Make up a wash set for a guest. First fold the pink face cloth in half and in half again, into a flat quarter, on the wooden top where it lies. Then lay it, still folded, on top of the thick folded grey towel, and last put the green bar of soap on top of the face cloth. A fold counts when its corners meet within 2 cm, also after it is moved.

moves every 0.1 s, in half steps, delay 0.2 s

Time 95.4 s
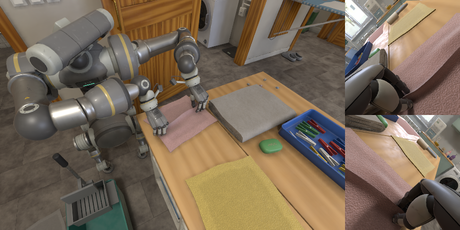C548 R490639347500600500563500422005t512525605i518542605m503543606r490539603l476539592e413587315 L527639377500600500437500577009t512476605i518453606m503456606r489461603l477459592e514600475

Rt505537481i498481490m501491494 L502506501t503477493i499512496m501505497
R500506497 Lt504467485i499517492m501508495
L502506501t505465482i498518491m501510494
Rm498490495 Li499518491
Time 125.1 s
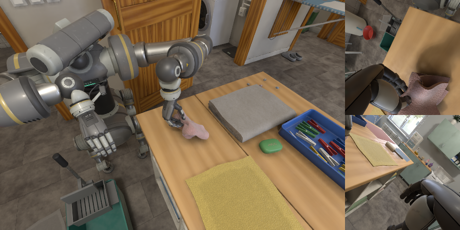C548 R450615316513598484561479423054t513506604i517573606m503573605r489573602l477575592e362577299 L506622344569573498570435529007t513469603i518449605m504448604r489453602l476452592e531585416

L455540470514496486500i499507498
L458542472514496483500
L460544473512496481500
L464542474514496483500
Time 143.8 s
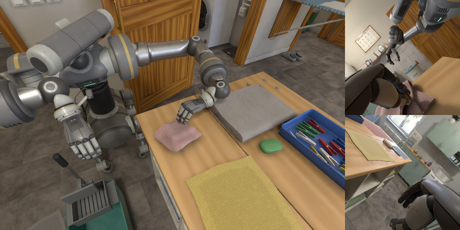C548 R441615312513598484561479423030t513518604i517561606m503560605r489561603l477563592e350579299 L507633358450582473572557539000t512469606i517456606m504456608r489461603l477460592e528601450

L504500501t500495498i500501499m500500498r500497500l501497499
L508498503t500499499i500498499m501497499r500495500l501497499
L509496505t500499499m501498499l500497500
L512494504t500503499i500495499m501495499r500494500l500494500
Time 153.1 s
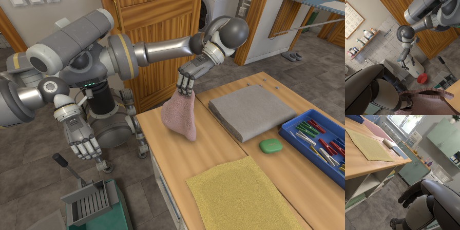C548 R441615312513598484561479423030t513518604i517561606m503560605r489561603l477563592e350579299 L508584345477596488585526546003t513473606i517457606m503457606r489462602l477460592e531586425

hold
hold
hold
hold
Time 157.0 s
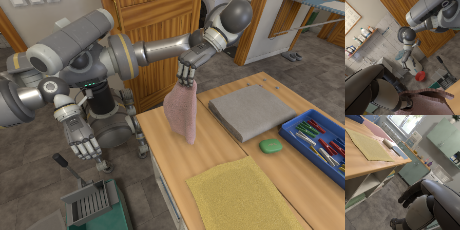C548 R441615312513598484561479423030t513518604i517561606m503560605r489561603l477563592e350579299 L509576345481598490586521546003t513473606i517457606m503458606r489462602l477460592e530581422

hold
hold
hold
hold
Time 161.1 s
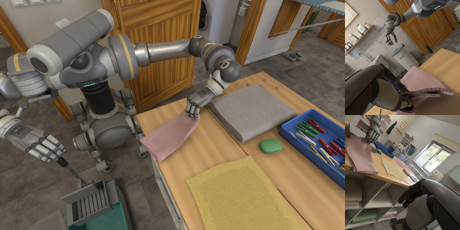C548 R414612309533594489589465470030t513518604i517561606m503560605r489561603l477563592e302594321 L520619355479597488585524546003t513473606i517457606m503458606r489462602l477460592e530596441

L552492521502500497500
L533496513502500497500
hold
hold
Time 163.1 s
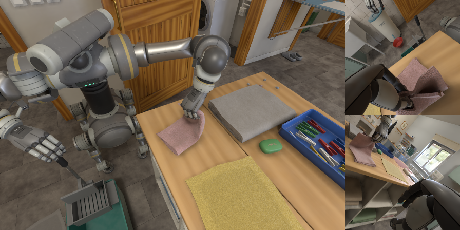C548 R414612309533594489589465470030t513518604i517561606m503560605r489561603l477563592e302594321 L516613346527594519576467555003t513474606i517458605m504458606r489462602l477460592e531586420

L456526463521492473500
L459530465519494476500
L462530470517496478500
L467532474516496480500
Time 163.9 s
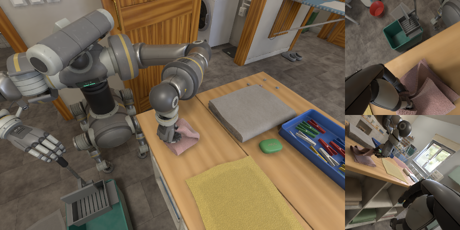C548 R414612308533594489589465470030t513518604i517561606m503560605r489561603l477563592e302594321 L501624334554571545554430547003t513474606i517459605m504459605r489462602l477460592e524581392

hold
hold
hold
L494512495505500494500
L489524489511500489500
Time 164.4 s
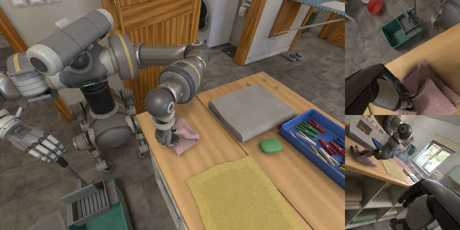C548 R414612309533594489589465470030t513518604i517561606m503560605r489561603l477563592e302594321 L501624333554571546553429546003t513474606i517459605m504459605r489462602l477460592e524581392

L487528487511500489500e486510463
L489528491510500490500e488512470
L491526493509500489500e485510468
L491524493509500489500
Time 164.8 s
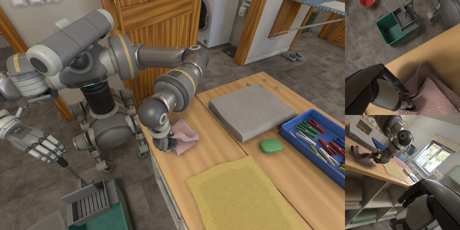C548 R415612309533594489589465470030t513518604i517561606m503560605r489561603l477563592e302594321 L499630331559562551548422540003t513474606i517459605m504459605r489462602l477460592e521583385

L494516495
hold
hold
hold
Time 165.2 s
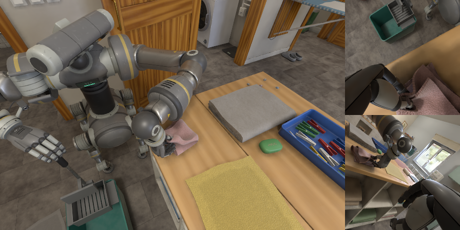C548 R414612308533594489589465470030t513518604i517561606m503560605r489561603l477563592e302594321 L497633330562558553544418537003t513474606i517459605m504459605r489462602l477460592e519584381

hold
L507472508494500508500
L513444516485502516500
L513438523484504518500
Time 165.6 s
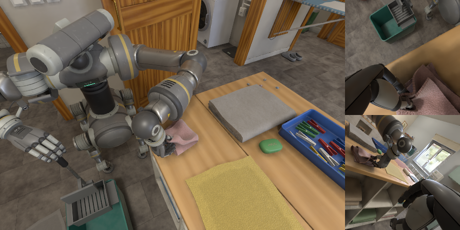C548 R414612308533594489589465470030t513518604i517561606m503560605r489561603l477563592e302594321 L498631331561560552546420539003t513474606i517459605m504459605r489462602l477460592e520583383

L507450523488508516500
L496474518493510509500
L489498511499510502500
L483518502505506494500e495510483
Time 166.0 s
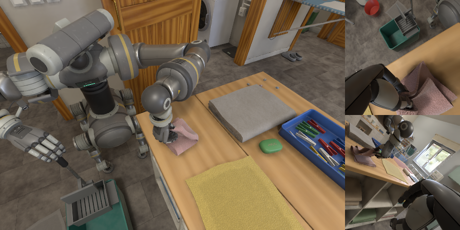C548 R414612309533594489589465470030t513518604i517561606m503560605r489561603l477563592e302594321 L499621335556571543556430544003t513474606i517458605m504459605r489462602l477460592e524580393

L479532494509504489500
L482538491510502487500
L485538490509500489500
L487536490507500491500m500506498
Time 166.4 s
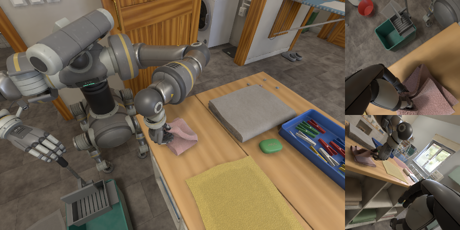C548 R414612309533594489589465470030t513518604i517561606m503560605r489561603l477563592e302594321 L495627335562565544553424538003t513474606i517459605m504459605r489462602l477460592e522582388

L492534491507500491500
L497522495
L498506499500500497500i500509496
Lt502474491
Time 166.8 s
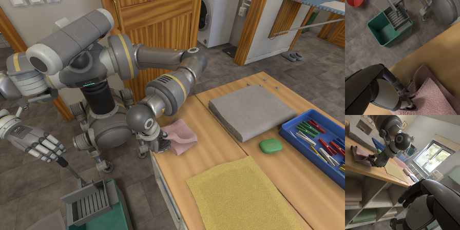C548 R414612308533594489589465470030t513518604i517561606m503560605r489561603l477563592e302594321 L494633333566559547548419534002t513474606i517459605m503460606r489462602l477460592e520583383

hold
hold
hold
L505480504497500508500
L511460509493500512500
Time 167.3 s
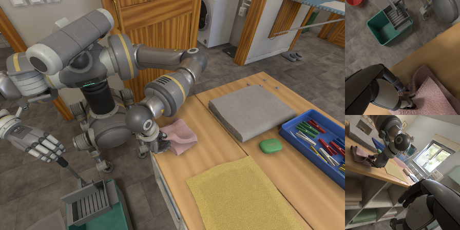C548 R414612309533594489589465470030t513518604i517561606m503560605r489561603l477563592e302594321 L493633333566559547548419534002t513473606i517458605m503459606r489462602l477460592e520583383

L519452512492500514500e517492536
L521458509493500512500e517500534
L516482502e508500516
L507504498501500498500
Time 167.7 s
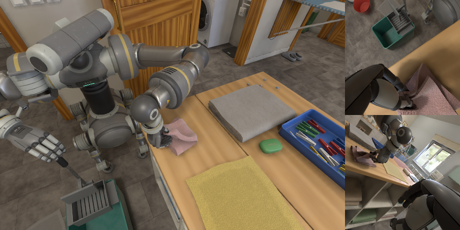C548 R414612309533594489589465470030t513518604i517561606m503560605r489561603l477563592e302594321 L496625335561567543554425538002t513473606i517457606m502459606r489462602l477460592e523582390

L495522493505500491500
L489536489507500488500
L489536489509500489500
L492530491507500491500
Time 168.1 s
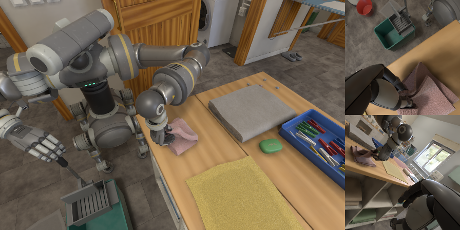C548 R414612309533594489589465470030t513518604i517561606m503560605r489561603l477563592e302594321 L497627334562564544553423537002t513473606i517457606m502459606r489462602l477460592e522582387

L494522495
R500500500 L497516498t501476492i499510496
Lt501481494i500506498m501502498r500497501l499498500
L500498500t500487497i500503499m501500499r500496500l500496500
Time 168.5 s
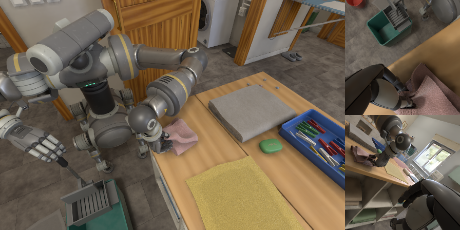C548 R414612309533594489589465470030t513518604i517561606m503560605r489561603l477563592e302594321 L495633332565559547548419534002t513473606i517458605m503459606r489462602l477460592e520583383

L500494503t499495498i500496500m501495499r500491501l500492500
L500494503t499492498i500500499m500499499r500497500l500496500
L500494500t499495498i500497499m500496499r500495500l500495500
L497494495499500502500t499494498i500500499m500498499r500499500l500498500
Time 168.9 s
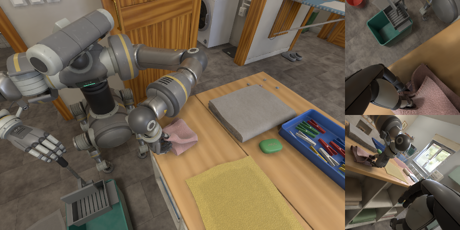C548 R414612309533594489589465470030t513518604i517561606m503560605r489561603l477563592e302594321 L495633333565559547549419534005t513472606i518454606m503455606r489455602l477454592e520583383

L490496490496500505500t499497497i500497499m501495499r500495500l500495500
L484498485494500508500t499502498i500494499m501493499r500493500l500494500e498508493
L479496481491500511500t499507498i499490498m501489499r500490500l500493500
L479494478492500514500t499509498i499490498m500490499l500493500
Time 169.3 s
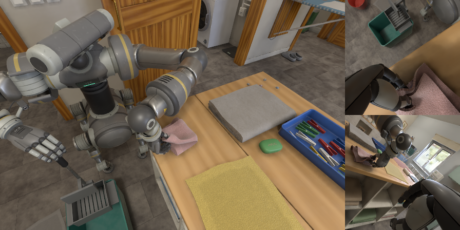C548 R414612309533594489589465470030t513518604i517561606m503560605r489561603l477563592e302594321 L494632331564562546550421536007t513469604i518451605m503450605r489452602l477450592e520583382

L479486481489500517500t500507500i500496500m500496500l500495500
L481478482485500519500t501503502i500500502m499501501
L490458487484500523500
L501442496481500528500i500502501m500502501
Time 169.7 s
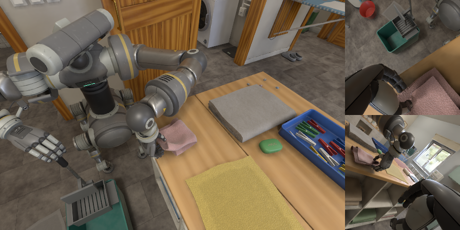C548 R414612308533594489589465470030t513518604i517561606m503560605r489561603l477563592e302594321 L489630326557572541559430541025t512478603i517441604m504441604r489443602l477442592e520583383

L519436512479500530500e530502559
L537438527479500530500
L558452540479500530500
L570464553479500530500
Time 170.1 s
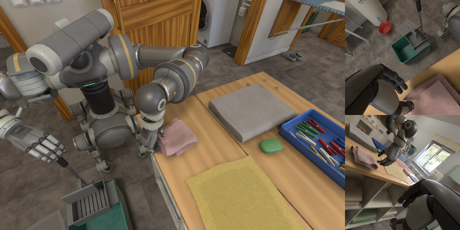C548 R414612309533594489589465470030t513518604i517561606m503560605r489561603l477563592e302594321 L490618327540587529571451550023t513478605i517443605m504443605r489443602l477442592e525583394

L579482562480500532500
L583498563481500531500e522544609
L585510564479500530500
L583514563479500530500
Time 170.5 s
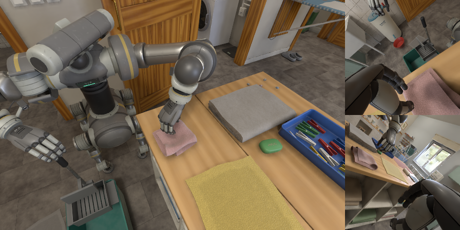C548 R414612309533594489589465470030t513518604i517561606m503560605r489561603l477563592e302594321 L505612338518597513580477556022t513478605i517443605m504443605r489443602l477442592e531589418

L577518561481500528500
L567520550483500525500
L541514529490500515500
hold
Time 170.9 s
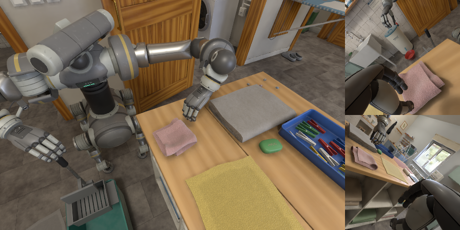C548 R414612309533594489589465470030t513518604i517561606m503560605r489561603l477563592e302594321 L521615351497600498582504558022t513478605i517443605m504443605r489443602l477442592e531596437

hold
hold
R542510508498492496500t500498500i500501500m500502500r500501500l500502500
R584520516497484490500t500495500i500505500m500506500r500505500l500505500e563492443
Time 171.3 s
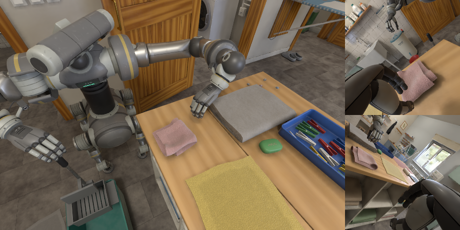C548 R414612309533594489589465470030t513518604i517561606m503560605r489561603l477563592e302594321 L525616354492600495581509557022t513478605i517443605m504443605r489443602l477442592e531596439

R600526518499480489500t500492500i500507500m500508500r500508500l500507500
R598522521499480489500t500494500l500506500 L500502500
R595522521497480488500
R592524522497478488500 L502500501
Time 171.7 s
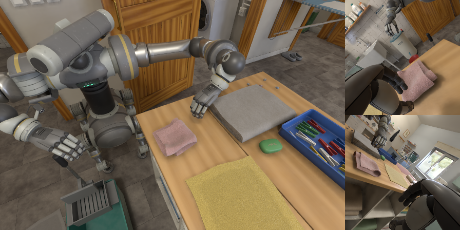C548 R432616312540591492589459481042t513512604i517566606m503567605r489567603l477569592e318594308 L524616353493600495581509557022t513478605i517443605m504443605r489443602l477442592e531596439

R583524524500474487500e573520466
R575522528501472486500e564516474
R569522532501470486500
R566524532501468486500
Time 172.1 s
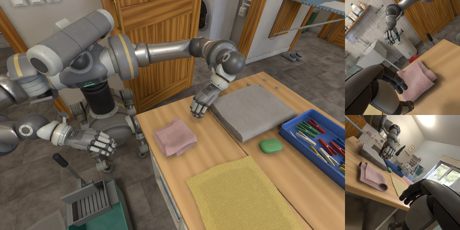C548 R451621318549587500587451498045t513510604i518568606m503568605r489569603l477571592e335598300 L525616353493600495581509557022t513478605i517443605m504443605r489443602l477442592e531596439

R566524532503468487500e569486483
R567522535504468485500e583432489
R564522532503472487500e597390500
R557520524501478488500e598410508
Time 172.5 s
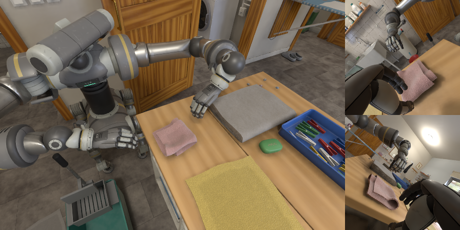C548 R466626326556581514580442517045t513510604i518568606m503569605r489569603l477571592e351593297 L525616353493600495581509557022t513478605i517443605m504443605r489443602l477442592e531596439

R547522521501484493500e573474504
R539524518501490496500e548526497
R536524518e533550493
R533520516e528552494
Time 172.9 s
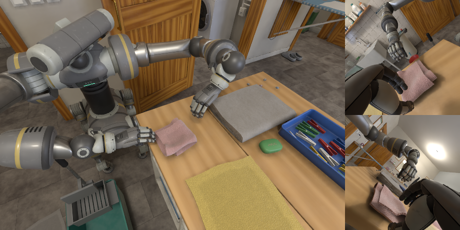C548 R478631332559577524572436528045t513510604i518568606m503569605r489569603l477571592e367584298 L525616353493600495581509557022t513478605i517443605m504443605r489443602l477442592e531596439

R521514509500500500500e514536496
hold
hold
hold
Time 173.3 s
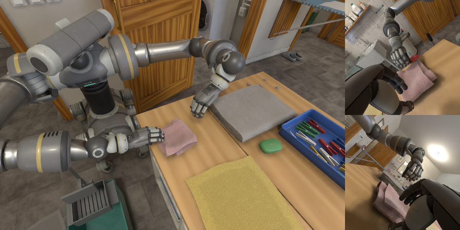C548 R484635334559577525571436529045t513510604i518568606m503569605r489569603l477571592e371591297 L525617353493600495581509557022t513478605i517443605m504443605r489443602l477442592e531596439

R509504505
R518506509
R520504510
R517502508
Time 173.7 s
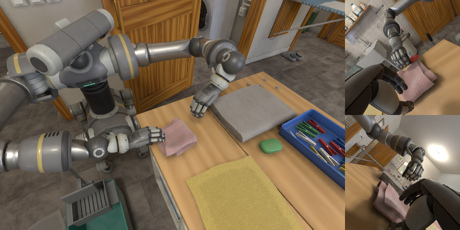C548 R485635335559577525571436529045t513510604i518568606m503569605r489569603l477571592e373593297 L525616353493600495581509557022t513478605i517443605m504443605r489443602l477442592e531596439

R513500506
R513500506
R511494506
R509488505
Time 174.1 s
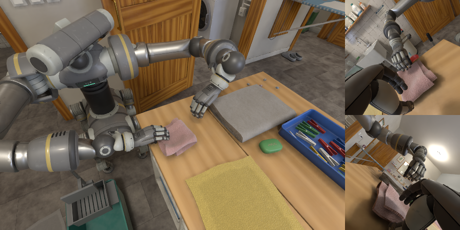C548 R489635337559577525571436529045t513511604i518568606m503569605r489569603l477571592e376595297 L525616353493600495581509557022t513478605i517443605m504443605r489443602l477442592e531596439

R509484505
R511484506
R512482504
R512482504
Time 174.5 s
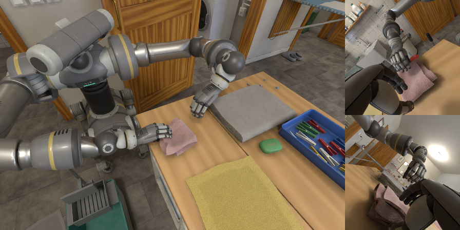C548 R491633338559577525571436529045t513510604i518568606m503569605r489569603l477571592e378594298 L525616354493600495581509557022t513478605i517443605m504443605r489443602l477442592e531596439

R512482507
R513484506
R510490503
R503496502
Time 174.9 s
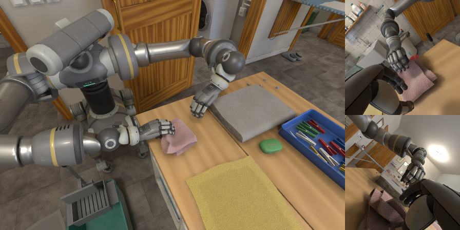C548 R494629339559577525571436529045t513510604i518568606m503569605r489569603l477571592e380591298 L525616353493600495581509557022t513478605i517443605m504443605r489443602l477442592e531596439

hold
hold
R500504500t500502500i500498500m500498500r500498500l500498500
R498510499500500497500t500504500i500499500m500499500r500495500l500495500
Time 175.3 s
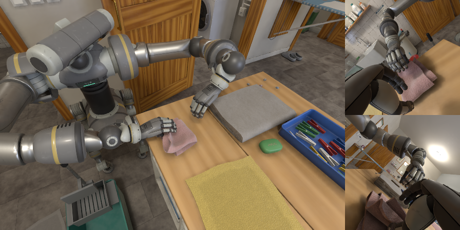C548 R494628340559577525571436529045t513510604i518568606m503569605r489569603l477571592e381591299 L525616353493600495581509557022t513478605i517443605m504443605r489443602l477442592e531596439

R497512498t500508500i500496500m500498500r500493500l500494500
R497512498500500500500t500502500m500497500r500498500l500498500
R496510499t500504500i500495500m500495500r500497500l500497500
R496510499t500503500i500494500m500495500r500495500l500495500
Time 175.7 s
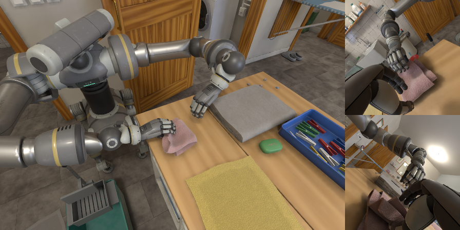C548 R494630339560576525570435529038t513515604i517565606m503567605r489564603l477566592e380594298 L525616353493600495581509557022t513478605i517443605m504443605r489443602l477442592e531596439

R497508498t500504500i500494500m500495500r500494500
R497506498t500504500i500494500m500495500r500494500l500495500
R494504498t500504500i500494500m500495500r500494500l500495500
R494504498t500505500i500494500m500495500r500494500l500495500
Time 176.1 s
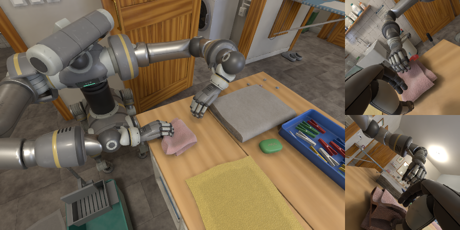C548 R493632339560576524570435529028t513519604i517559606m503561605r489559603l476561592e379595298 L525616353493600495581509557022t513478605i517443605m504443605r489443602l477442592e531596439

R496506499i500495500m500495500r500495500l501495500
R496506499t500504500i500495500m500495500r500495499l501495500
R494504498t500504500i500493500m500495500r500494499l500495500
R494504498t500504500i500493500m500495500r500494500l500495500
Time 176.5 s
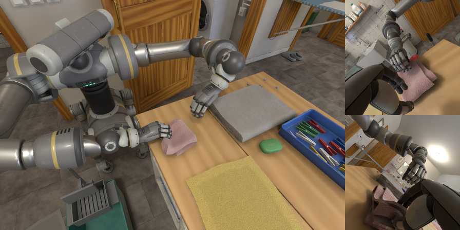C548 R492633339560576524570435529017t513523604i517552606m503554605r489552603l477555592e378596298 L525616353493600495581509557022t513478605i517443605m504443605r489443602l477442592e531596439

Rt500505500i500492499m500495500r500495500l500495500
R498498499t500505500i500492498m500495500r500495500l500495500
R501484498501500496500t499506500i500492498m500494500r500495500l500495500
R503470500503500492500t499504499m500494499r500495500l500495500
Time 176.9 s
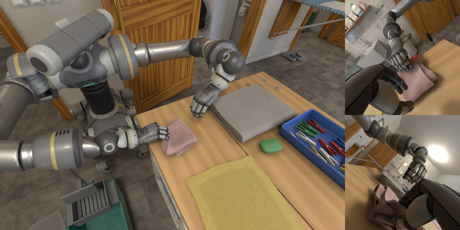C548 R491633338560576524570435529008t513526605i518545606m503548606r489545602l477548592e377596297 L525616353493600495581509557022t513478605i517443605m504443605r489443602l477442592e531596439

R503466502505500491500t499503499i499497499m500493499r500495500l500495500
R503466502504500488500m500493499l500495500
R503470502506500487500t500508499i499496499m500498499
R505474504506500487500t501513497i500493498m501498498
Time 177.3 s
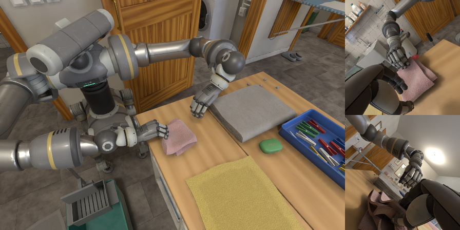C548 R492627339564572526567431528006t513524606i518543606m503543606r489539602l476542592e376598297 L525616354493600495581509557022t513478605i517443605m504443605r489443602l477442592e531596439

R503484502t501518495i499490496m501497497
Rt501519494i499489496m501495497
hold
hold
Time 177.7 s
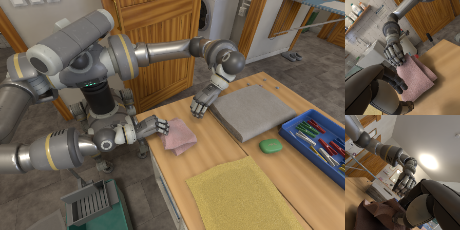C548 R493622339569567528562425526005t513526606i517543606m503544606r489538602l476540592e375602297 L525616353493600495581509557022t513478605i517443605m504443605r489443602l477442592e531596439

hold
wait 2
R504498501500498500500
R523488506500488503500e538424510
R544478509498478506500e572374528
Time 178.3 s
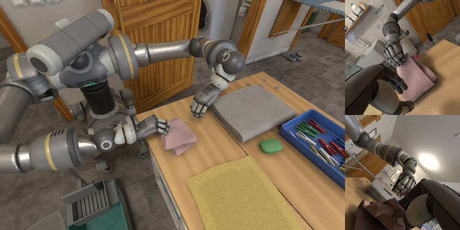C548 R493623339569567528562425526005t513526606i518543606m504544606r489538602l476539592e376601297 L525616353493600495581509557022t513478605i517443605m504443605r489443602l477442592e531596439

R548482510497476508500e582380541
R541496507497478508500e572424541
R521514499498486503500e541474522
R499522494501492498500
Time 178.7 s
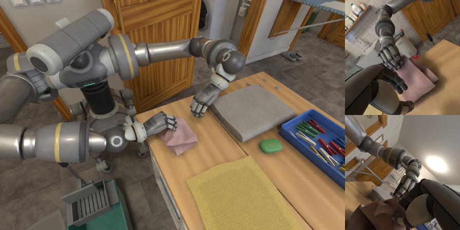C548 R501619341561570537560428536005t514526606i518543606m504544606r489538602l476539592e391578304 L524616354493600495581509557022t513478605i517443605m504443605r489443602l477442592e531596439

R481528492505496494500
R475530490505500491500
R473532489505500491500
R475532490506500492500
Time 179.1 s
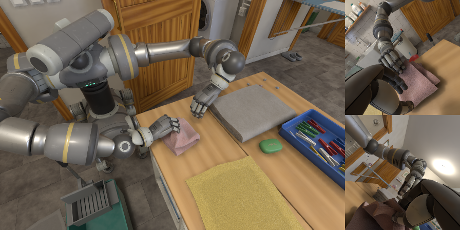C548 R500624340560568542556427538005t514526606i518543606m504544606r489538602l476539592e390583303 L525616354493600495581509557022t513478605i517443605m504443605r489443602l477442592e531596439

R479532494506500492500
R484530495503500492500
R492518497
R498506499501500498500
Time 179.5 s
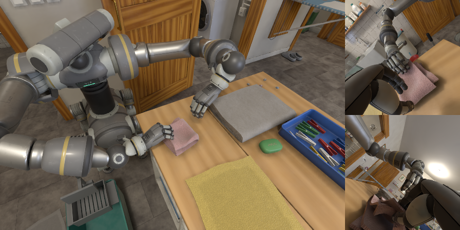C548 R495631338564563544552422535005t514527605i518544606m504544606r489538602l476539592e386593300 L525616353493600495581509557022t513478605i517443605m504443605r489443602l477442592e531596439

hold
R500500500
hold
R499500502498500503500t500514496i499493497m500497498r500503500l500503500
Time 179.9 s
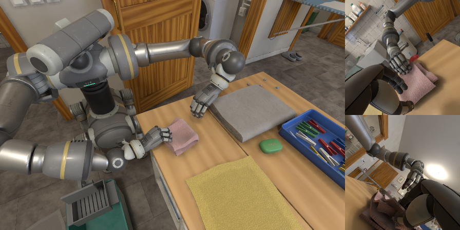C548 R495633338565561544551421535005t514527605i518544606m504544606r489538602l476539592e385594300 L525616353493600495581509557022t513478605i517443605m504443605r489443602l477442592e531596439

R499500502497498508500t499510498i499498499m500499499r500506500l500505500
R500496503t499503499i499505500m500505499r500512501l499510501
R503492502499500502500t499507499i500503500m500501499r500506500l501504500
R502492501t499504498i500507499m500504499r500505500l500507500
